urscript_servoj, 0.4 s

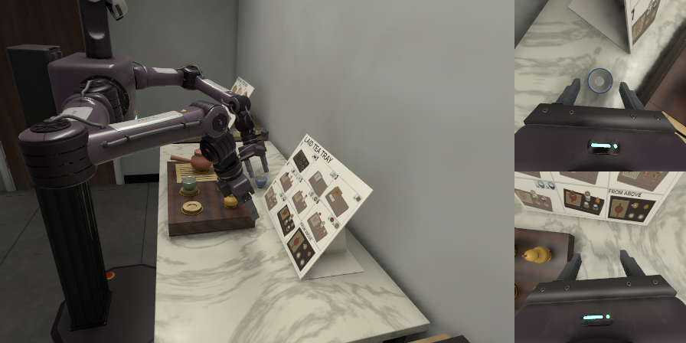R joints 96 95 -92 127 -70 -8 -69, 432 -360 154, 42 8 -91, 18 -98 0, 73. L joints 88 31 -102 86 -48 1 -95, 582 31 64, 24 -41 -88, -87 -50 0, 74. Torso joints 676. Base. Camera 238 -1038 596, 27 86 -43, 96 -27 7
servoj([1.6791, 1.6545, -1.6112, 2.2240, -1.2201, -0.1333, -1.2068]) # right
rq_move(86) # right
servoj([1.5319, 0.5426, -1.7824, 1.5047, -0.8461, 0.0210, -1.6597]) # left
rq_move(84) # left
set_torso([0.676])
set_base([0.000, 0.000, 0.0000])

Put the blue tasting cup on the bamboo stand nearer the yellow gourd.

servoj([1.6794, 1.6550, -1.6106, 2.2260, -1.2210, -0.1337, -1.2054]) # right
servoj([1.4848, 0.4852, -1.7999, 1.4278, -0.8014, 0.0115, -1.6858]) # left
rq_move(177) # left
set_base([0.000, 0.000, 0.0001])
